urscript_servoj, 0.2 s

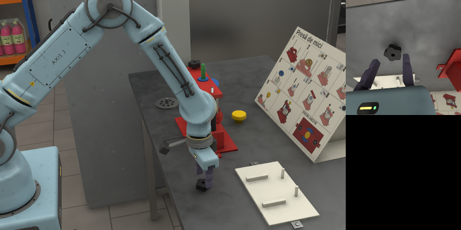R joints -9 45 -13 108 11 34 -34, 556 -3 37, 0 1 -100, -12 99 1, 55. Torso joints 529. Base. Camera 309 -951 736, 17 87 -47, 97 -22 -5
servoj([-0.1546, 0.7834, -0.2274, 1.8847, 0.1968, 0.5914, -0.5854])
rq_move(62)
set_torso([0.529])
set_base([0.000, 0.000, 0.0000])

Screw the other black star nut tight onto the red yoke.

servoj([-0.1356, 0.8145, -0.2089, 1.8841, 0.2121, 0.5515, -0.5945])
